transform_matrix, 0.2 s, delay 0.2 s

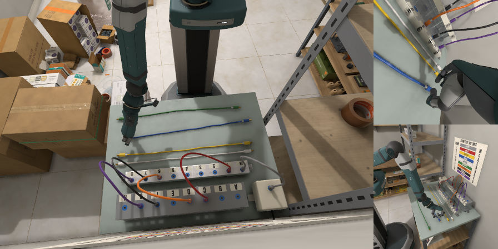R 551 -284 31, 0 -34 -94, 99 -11 4, 9, tips 17 30 107, 18 64 108, 6 43 74. Base. Camera 884 -10 827, -44 -3 -90, -1 100 -3
matrix: 0.117 0.993 -0.004 0.551 0.934 -0.111 -0.340 -0.284 -0.338 0.037 -0.940 0.031; gripper: 0.009; thumb: 0.017 0.030 0.107; index: 0.018 0.064 0.108; middle: 0.006 0.043 0.074
base: 0.000 0.000 0.000

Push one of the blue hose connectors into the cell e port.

matrix: 0.120 0.993 0.004 0.550 0.933 -0.111 -0.343 -0.283 -0.340 0.045 -0.939 0.002; thumb: 0.017 0.029 0.107; index: 0.017 0.064 0.108; middle: 0.006 0.044 0.074
